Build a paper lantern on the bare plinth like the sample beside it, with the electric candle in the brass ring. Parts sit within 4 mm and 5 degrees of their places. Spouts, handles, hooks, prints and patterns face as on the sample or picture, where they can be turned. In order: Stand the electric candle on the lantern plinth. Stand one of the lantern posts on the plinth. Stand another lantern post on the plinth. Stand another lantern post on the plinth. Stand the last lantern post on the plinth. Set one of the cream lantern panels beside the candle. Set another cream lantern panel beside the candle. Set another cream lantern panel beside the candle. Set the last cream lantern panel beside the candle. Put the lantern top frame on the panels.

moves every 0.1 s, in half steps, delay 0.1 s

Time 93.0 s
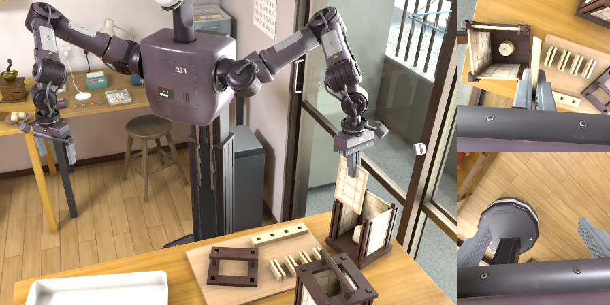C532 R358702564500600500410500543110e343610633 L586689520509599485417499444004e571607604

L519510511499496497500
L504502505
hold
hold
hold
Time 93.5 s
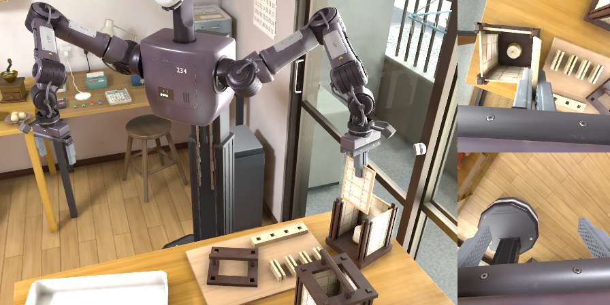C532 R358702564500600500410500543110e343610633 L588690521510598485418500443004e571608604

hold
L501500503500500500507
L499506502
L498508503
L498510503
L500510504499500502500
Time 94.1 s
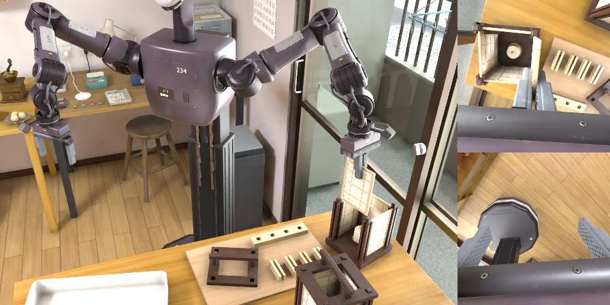C532 R358702564500600500410500543110e343610633 L589692521510598486418500443004e571608604

L498508503
L499508502
L499510502
L498510503
L498508503
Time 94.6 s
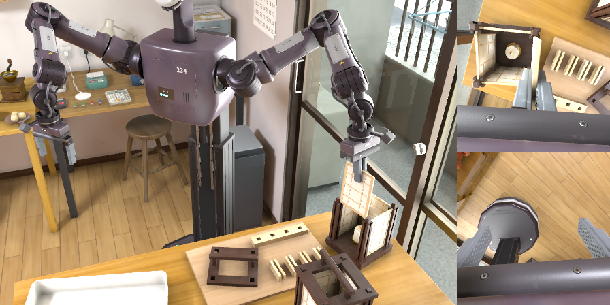C532 R358702564500600500410500543110e343610633 L589695521509598485418499443004e572609603

L500508504
L500506504
hold
L499500502
hold
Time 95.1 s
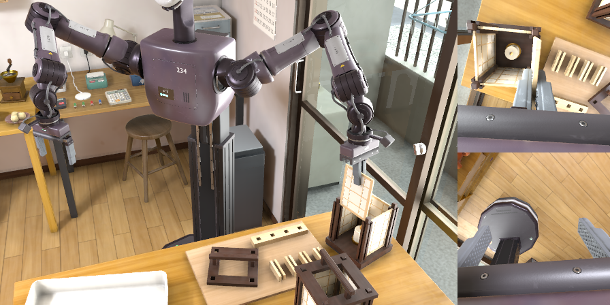C532 R358702564500600500410500543110e343610633 L589697521509598485418499443004e572610603

hold
L498516503500500500509
L498536503
L499548502
L501552503
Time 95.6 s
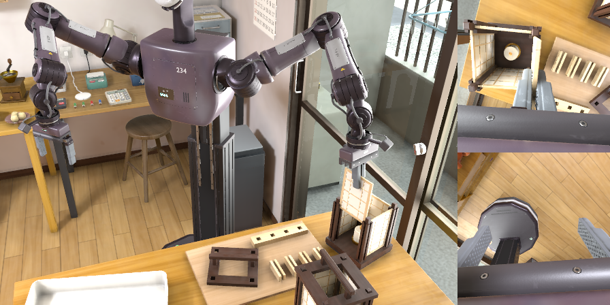C532 R358702564500600500410500543110e343610633 L588703521509599486418499443004e574612602

L499554502
L498554503501500498509
L498554503
L500554504498500499509
L499552502
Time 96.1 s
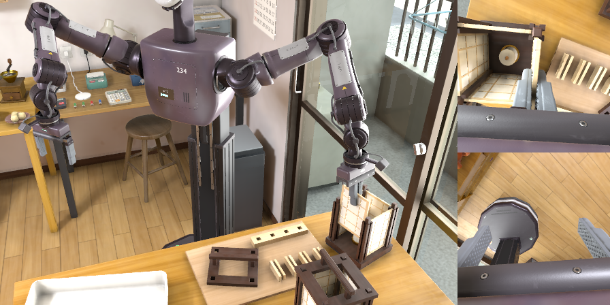C532 R358702564500600500410500543110e343610633 L588718521510599486418500443004e576617597

L499552502
L500544504
L500536504
L499528502
L499522502e506516490
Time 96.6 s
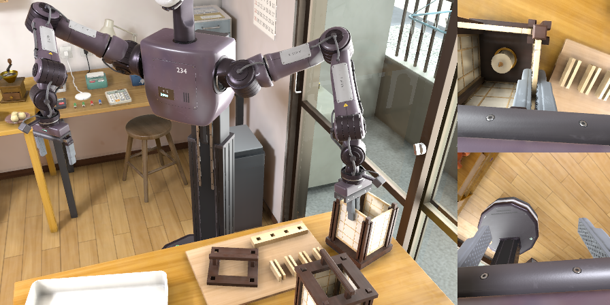C532 R358702564500600500410500543110e343610633 L589731521510598485418500443004e578621593

L500512504
hold
L498502503500500500509
hold
hold
hold
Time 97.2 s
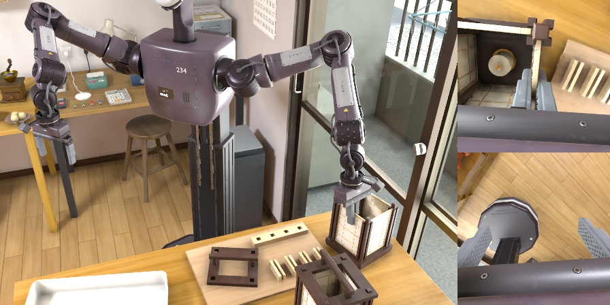C532 R358702564500600500410500543110e343610633 L589733521510598485418500443005e578622592

hold
hold
hold
L499498502
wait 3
L501498503500500500521
hold
hold
L498498503
hold
hold
L499490502500500500512
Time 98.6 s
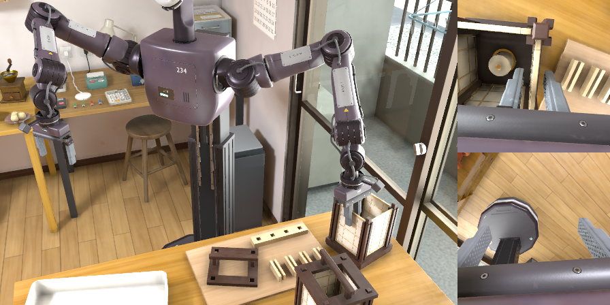C532 R358702564500600500410500543110e343610633 L589733521510598486418500443026e578622592

L500470504
L497446505500498500500
L492422502501494503500
L476420498502486505500
L444448494503476511500
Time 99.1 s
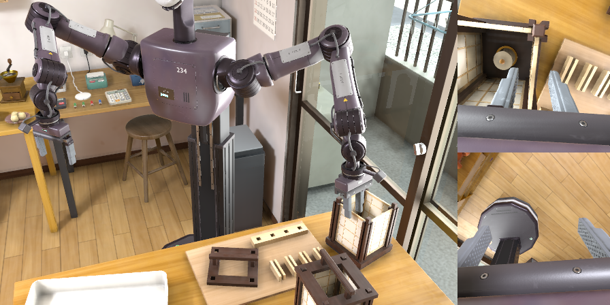C532 R358702564500600500410500543110e343610633 L588720521509599486420499440038e576617597

L416482490502470513500
L403510485503470511500
L401526484503472511500
L400536486503474511500
L402538487504476509500e509548446
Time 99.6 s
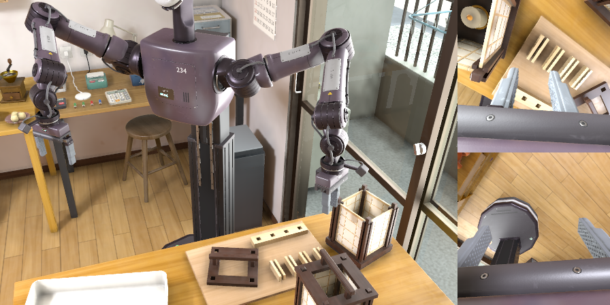C532 R358702563500600500410500543110e343610633 L564720517502600491439494421038e578623589

L404540488504476509500
L404540488504476509500
L402540487505476507500
L402540487505476507500
L405540486505476507500
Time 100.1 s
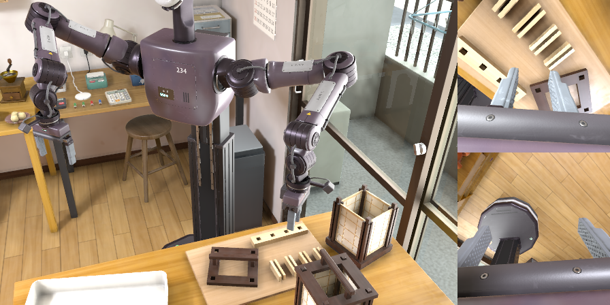C532 R358702564500600500410500543110e343610634 L537732513496600495460494409038e578638572

L405540486505478507500
L404540488505478507500
L404540488505476507500
L407540487505476507500
L413536488505478507500
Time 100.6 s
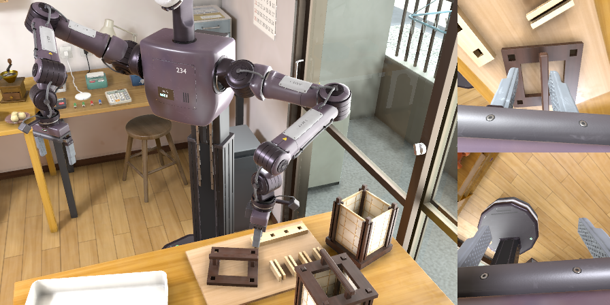C532 R358702564500600500410500543110e343610634 L510743509489599499481497402038e569656555

L431528492504484505500
L455516495503490504500
L478506499
L496500500500498500500
hold
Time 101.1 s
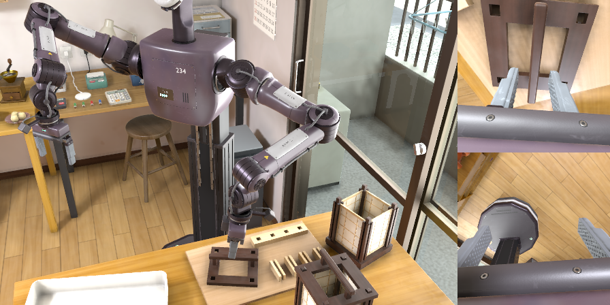C532 R358702564500600500410500543110e343610634 L497749507486599501492500400038e563663549

L501498503
L501504503
L502520501
L502536501
L501544503499500502500e491512495
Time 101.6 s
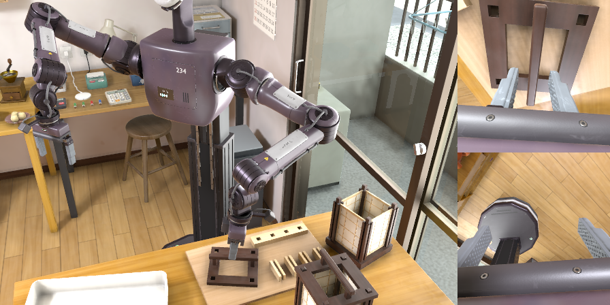C532 R358702564500600500410500543110e343610634 L497752506486599501493500400038e563664549

L501544503e491512495
L502534501e493512496
L501520503e493510496
L501508503e497506498
Le496502495
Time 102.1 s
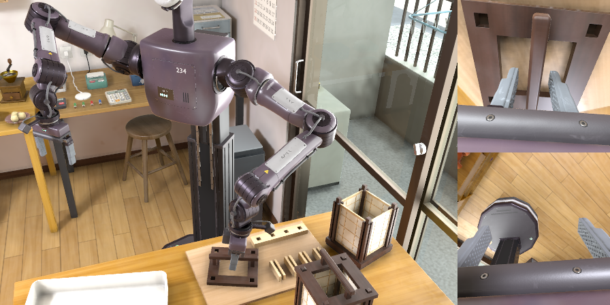C532 R358702564500600500410500543110e343610634 L498761506486599501493500400038e562666549

hold
L499496502498500499469
hold
L499498502500500500500
hold
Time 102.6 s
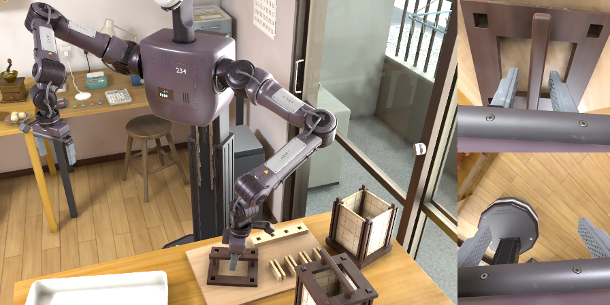C532 R358702564500600500410500543110e343610634 L497762506486599500493499400026e562666549

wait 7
L499500502
hold
hold
L499476502
L501450503
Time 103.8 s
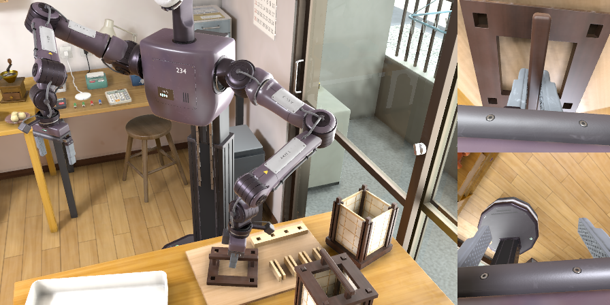C532 R358702564500600500410500543110e343610634 L497761506486599501493500400013e562666549

L502426501500496500500
L507412504500492500500
L518404508500488500500
L535404510501484498500
L551412515501484498500
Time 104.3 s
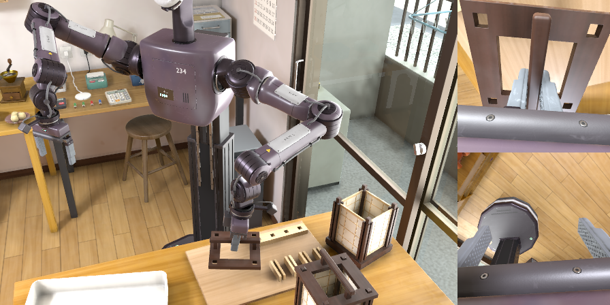C532 R358702564500600500410500543110e343610634 L500739507486599499500499400013e568656553

L567422519500484500500
L580436521500482500500
L588448523500482500500
L592460524500484500500
L596468526502486501500
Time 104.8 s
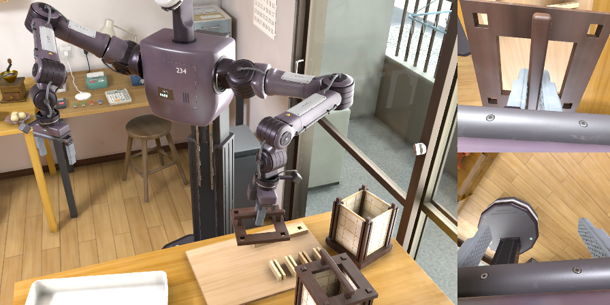C532 R358702564500600500410500543110e343610634 L521721512487599497517499401013e578639572

L598472525500486500500e509436571
L598474525500486500500e503442568
L597474527501486498500e500456562
L597472527499486497500e497468555
L597472527500486500500
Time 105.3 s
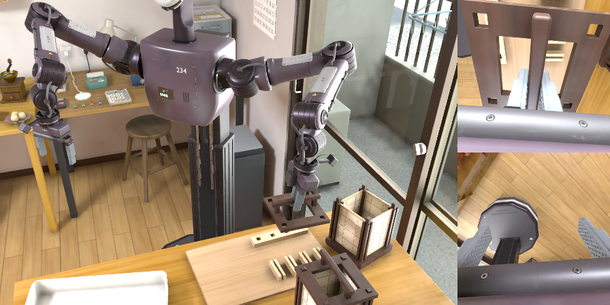C532 R358702564500600500410500543110e343610633 L548714518487599496530500405013e579625591

L597474527500486500500
L598476525500486500500
L598476525500486500500
L597478527500486500500
L599486528501484498500
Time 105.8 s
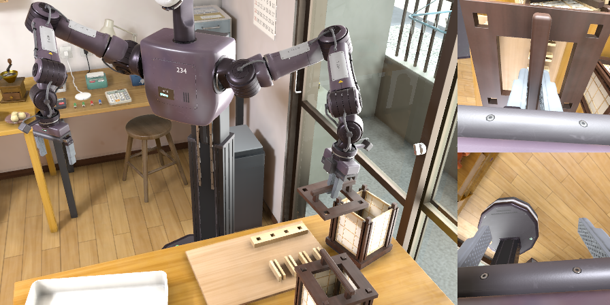C532 R358702564500600500410500543110e343610633 L576708524487599494542500409013e577618601

L597500527500482500500
L589516524498480499500
L562530516498484499500
L531536510500490500500
L509524505501494498500
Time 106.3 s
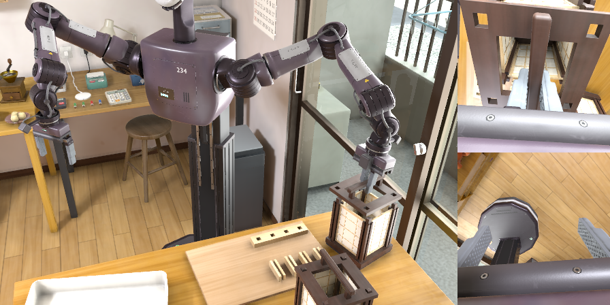C532 R359702564500600500410500543110e343610633 L598712529488599492556500417013e577620601

L501506503
hold
hold
hold
hold
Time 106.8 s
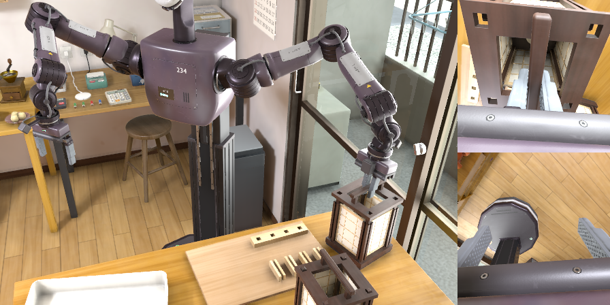C532 R358702564500600500410500543110e343610633 L599714530489599492557500418013e578620601

L501500503499500502500
L501504503
L500508504
L500510504
L499508502
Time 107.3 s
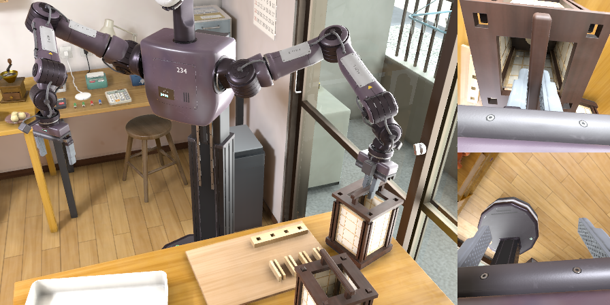C532 R358702564500600500410500543110e343610633 L599716530488599492557500418013e578621600

L499508502
L498510503
L498510503
L499510502
L499510502
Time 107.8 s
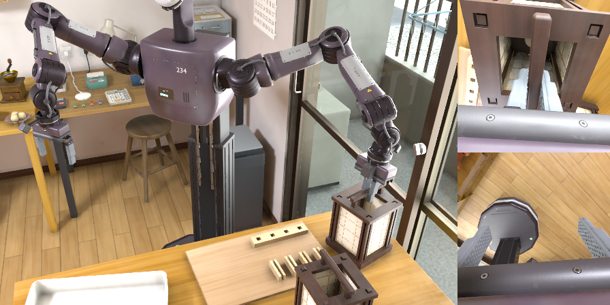C532 R358702564500600500410500543110e343610633 L599719530489599492557500418013e578622600

L499510502
L498510503497502501500
L498514503
L498520503
L499524502
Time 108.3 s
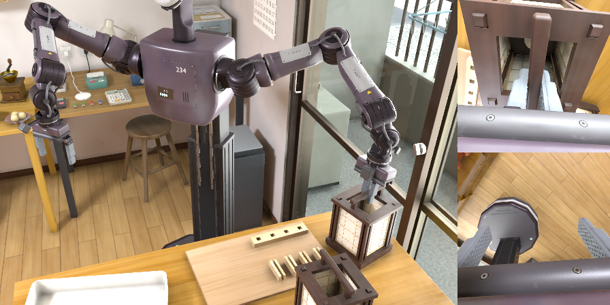C532 R358702564500600500410500543110e343610633 L599720530489599491557499418013e578622599

L501526503
hold
hold
hold
L501514503
L501504503499500502525
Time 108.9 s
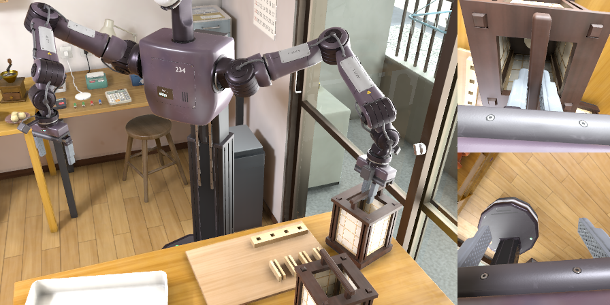C532 R358702564500600500410500543110e343610633 L599720530489599491557499418013e578622599

L499502502
hold
L498502503
hold
hold
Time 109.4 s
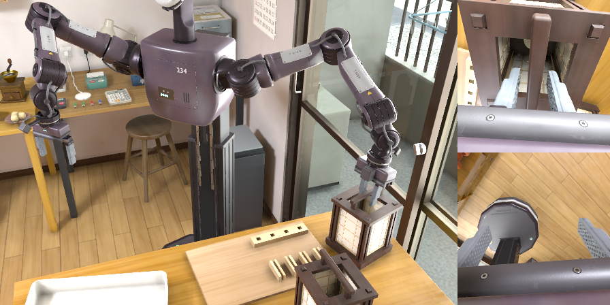C532 R359702563500600500410500543110e343610633 L599720530488599491557500418038e578622600

L498492503
L500472504
L500448504
L499420502e491478509
L499402502
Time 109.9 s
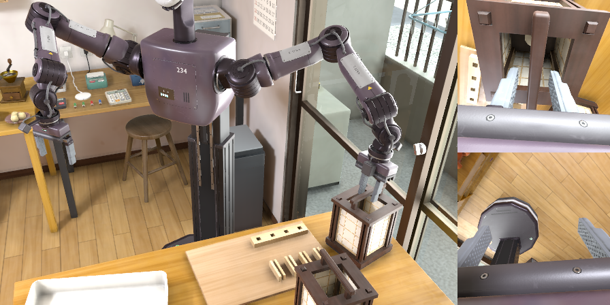C532 R358702564500600500410500543110e343610633 L599712530488599491557500418038e577619602

L498412503
L498434503e479458493
L499466502e483466489
L499488502e495488493
hold
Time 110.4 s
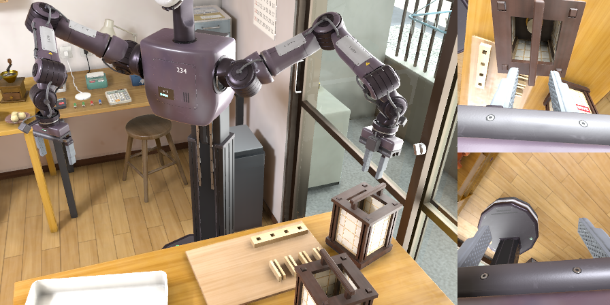C532 R358702564500600500410500543110e343610633 L599695530488599491557500418038e573610602

hold
hold
hold
hold
L498500503
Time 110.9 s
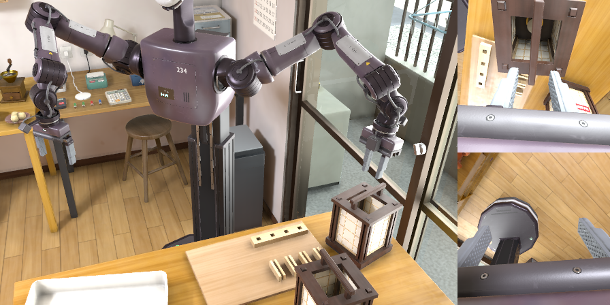C532 R358702564500600500410500543110e343610633 L599695530488599491557500418038e573611602

L498500503
hold
hold
hold
hold
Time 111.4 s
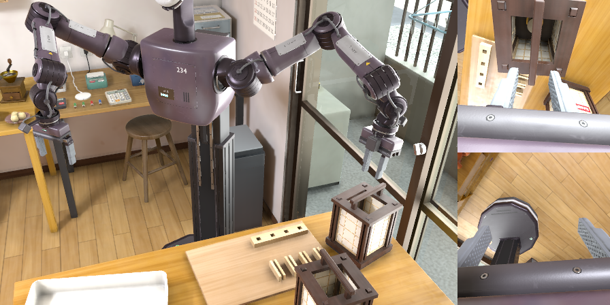C532 R358702564500600500410500543110e343610633 L599695530488599491557499418038e573611602

hold
hold
hold
hold
hold
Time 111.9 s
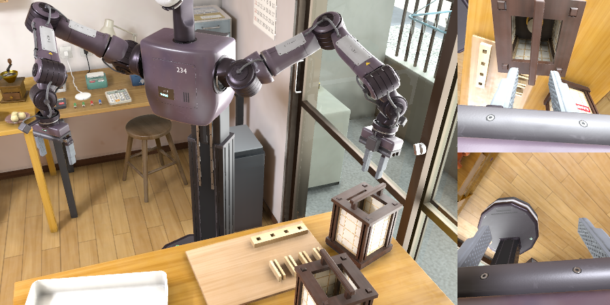C532 R358702564500600500410500543110e343610633 L599695530488599491557500418038e573611602

done
